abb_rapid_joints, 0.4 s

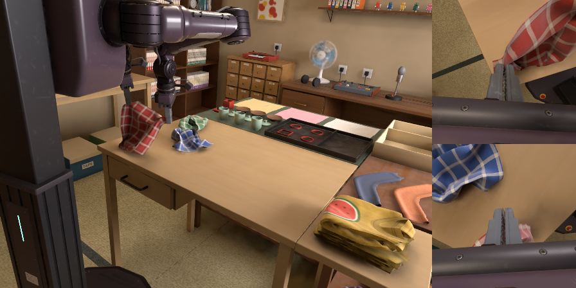R joints 91 29 -108 111 -72 -13 60, 422 -89 923, 13 -1 -99, -93 -35 -12, 3. L joints 95 34 -105 119 -76 -13 131, 420 100 969, 20 0 -98, -66 -74 -13, 2. Torso joints 794. Base. Camera -593 -692 1332, 86 34 -39, 39 -92 6
T_ROB_R: MoveAbsJ [90.9,29.5,-108.4,111.0,-72.1,-13.4,60.0], vmax, fine, tool0;
T_ROB_R: g_MoveTo 2.9;
T_ROB_L: MoveAbsJ [95.2,33.9,-104.9,118.8,-76.2,-13.5,131.3], vmax, fine, tool0;
T_ROB_L: g_MoveTo 2.3;
Set_torso [793.7];
Set_base [0.0,0.0,0.0];

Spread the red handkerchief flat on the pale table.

T_ROB_R: MoveAbsJ [100.9,30.8,-110.8,118.5,-71.9,-9.4,52.7], vmax, fine, tool0;
T_ROB_R: g_MoveTo 5.1;
T_ROB_L: MoveAbsJ [107.0,33.3,-109.9,124.2,-73.4,-6.7,135.9], vmax, fine, tool0;
T_ROB_L: g_MoveTo 4.4;
Set_base [0.1,0.1,0.0];
